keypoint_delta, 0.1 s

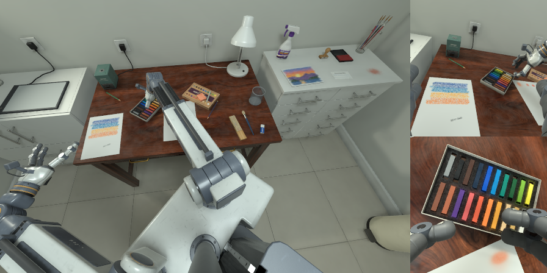R -335 716 653, -42 87 26, 18 -20 96, 45, tips 0 -32 130, 12 30 131, -12 30 131. L -557 537 259, 2 17 99, 99 -17 0, 126, tips 0 75 145, 12 -74 147, -12 -74 147. Camera 1575, 0 87 49, 100 0 0

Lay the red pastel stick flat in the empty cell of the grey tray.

R507492495504501501502505493t500500500i500500500m500501500 L500500500
